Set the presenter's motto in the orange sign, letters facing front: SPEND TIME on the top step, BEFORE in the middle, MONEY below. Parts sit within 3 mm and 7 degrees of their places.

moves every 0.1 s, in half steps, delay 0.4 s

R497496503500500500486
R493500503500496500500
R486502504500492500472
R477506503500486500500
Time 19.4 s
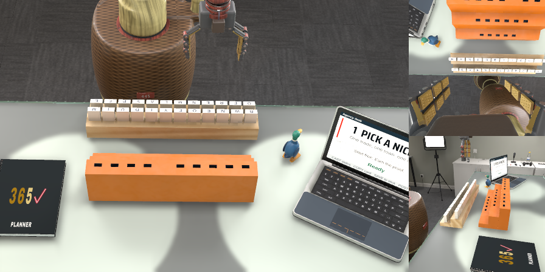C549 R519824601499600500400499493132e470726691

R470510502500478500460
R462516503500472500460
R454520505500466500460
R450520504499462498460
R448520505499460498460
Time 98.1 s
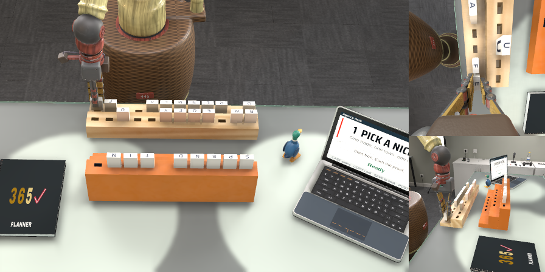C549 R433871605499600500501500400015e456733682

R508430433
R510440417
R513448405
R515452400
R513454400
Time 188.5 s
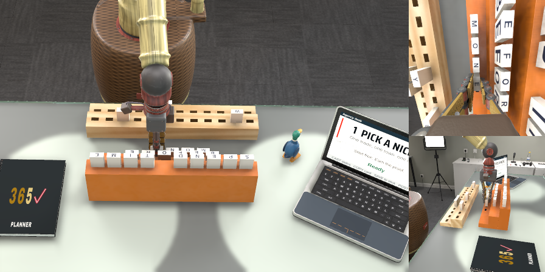C549 R480874558499600500502500400015e470746646

R496504502
R496498502
R497496503
hold
hold
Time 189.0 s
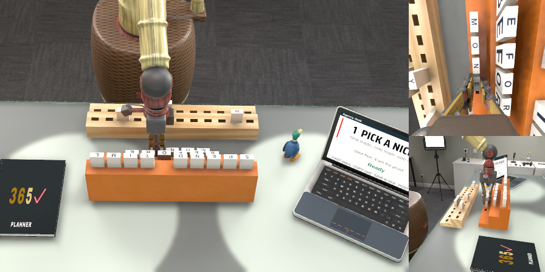C549 R480876558499600500502500400015e470747645

R497496503498500501510
R496496502500500500506
R496496502500500500500
hold
hold
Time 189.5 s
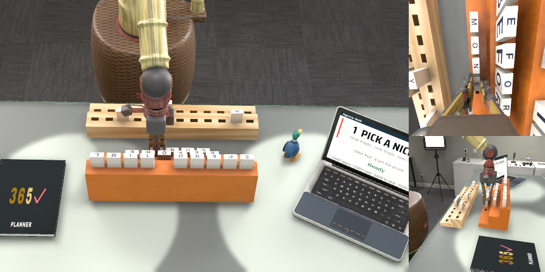C549 R480876558499600500502500400015e470747645

hold
R499490503500500500507
R499474503
R499458507
R499446513
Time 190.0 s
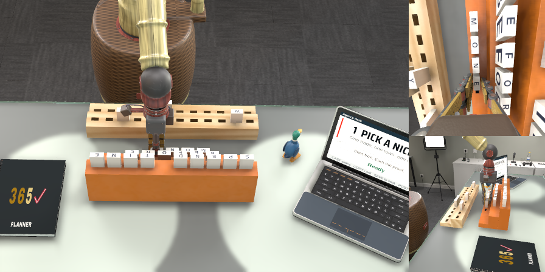C549 R480876558499600500502500400021e470746645

R503440527
R505436541
R507442562
R510454578
R512474588
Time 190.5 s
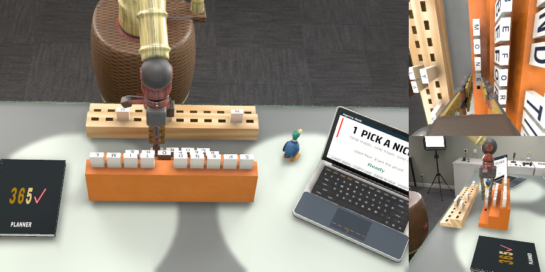C549 R481866561499600500501500400028e470742652

R512496588
R509510577
R505514561
R504516544
R501518528
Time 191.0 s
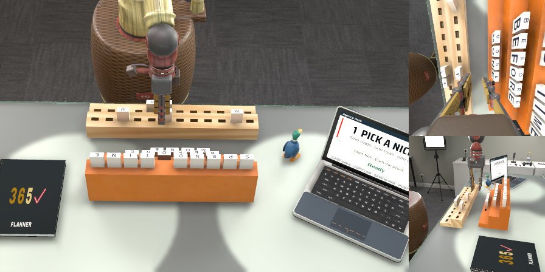C549 R484857580499600499501499400028e469734671

R500514515
hold
hold
hold
R497506503
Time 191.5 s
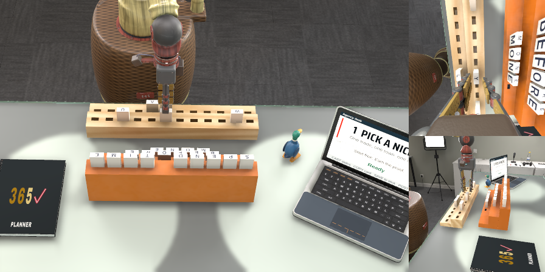C549 R486862590499600500502500400028e468733676

R497518503
R496524502
R498522501499500498495
R498520501
R497518503500500500480
R497512503
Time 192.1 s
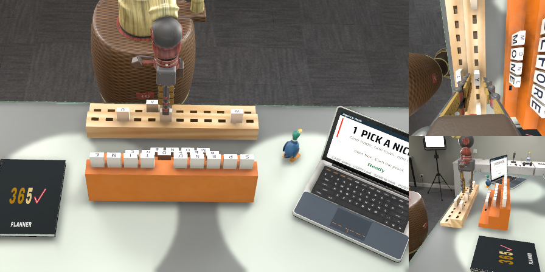C549 R486864591499600500502500400028e469733675

R499506503
hold
hold
hold
hold
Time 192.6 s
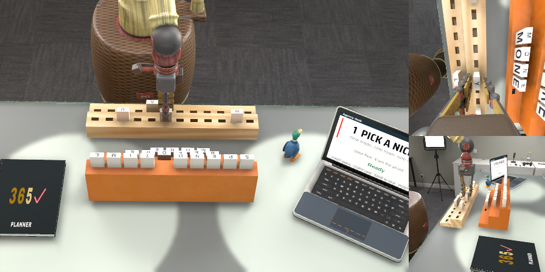C549 R486869591499600500502500400024e469735672

R497482503
R496466502
R496448500
R495440498
R489434485
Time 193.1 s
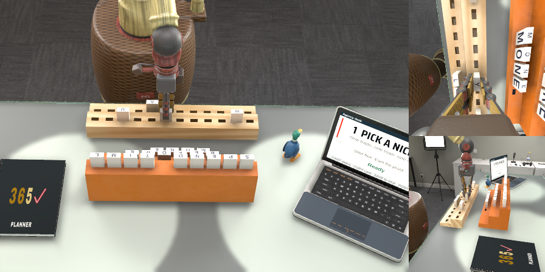C549 R486870591499600500502500400015e469735672

R483438470
R475450452
R468466437
R460484424
R455498417
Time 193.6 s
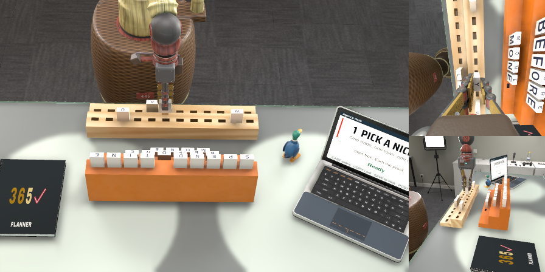C549 R485856588499600500502500400015e468732677

R457512421
R462524434
R471540449
R480554463
R487560480
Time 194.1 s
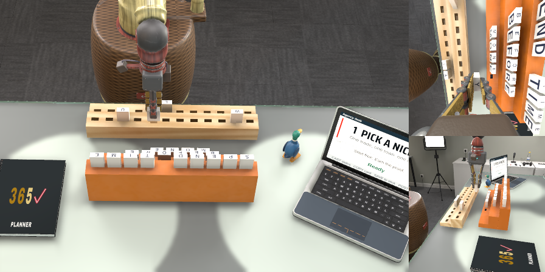C549 R476851572499600501501501400015e467735666

R492560492
R496550500
R497536503
R500518504
R499504503
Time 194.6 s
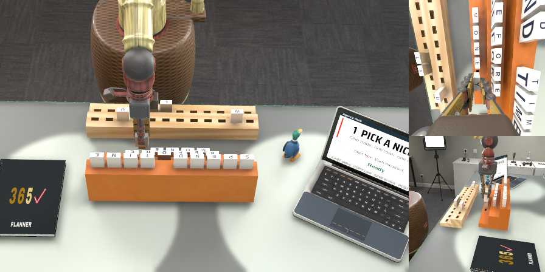C549 R470864558499600501501501400015e465743649

hold
hold
R499504503
R499514503
R499522503
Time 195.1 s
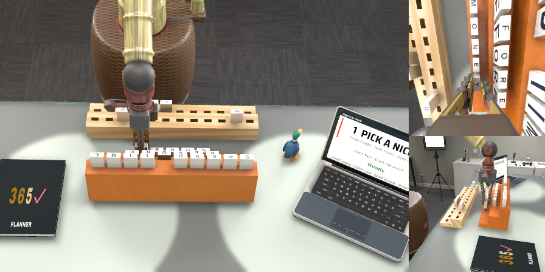C549 R469871558499600500502500400015e466745647

R496520502
R496520502
R496524502
hold
hold
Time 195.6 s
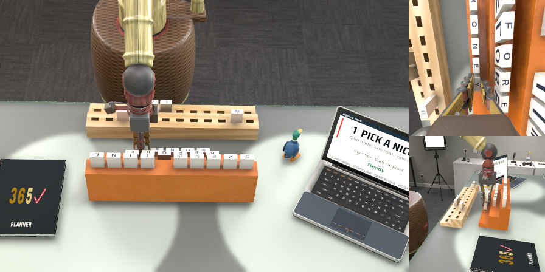C549 R469875558499600500502500400015e466746646

R499506503
R497498503
hold
R497496503
hold
